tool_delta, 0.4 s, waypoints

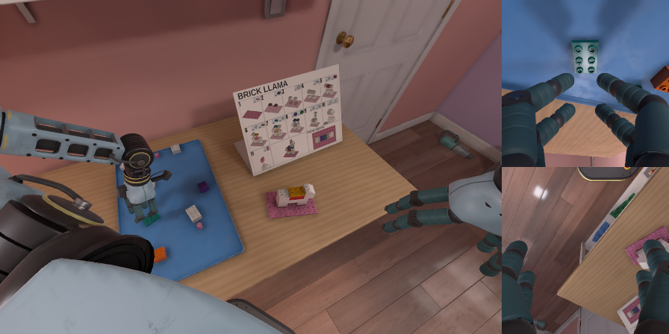R 288 324 119, 0 100 0, -88 0 48, 112, tips 19 -66 131, 19 66 131, -19 66 131, -19 -66 131. L -325 577 284, -25 94 -23, 67 0 -74, 22, tips 19 19 131, 19 -19 131, -19 -19 131, -19 19 131. Base. Camera 644, 0 79 62, 100 0 0

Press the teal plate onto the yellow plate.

R500500500i500500500m500500500 L513501535499500497499t500500500i500500500m500500500r500500500 B500500500
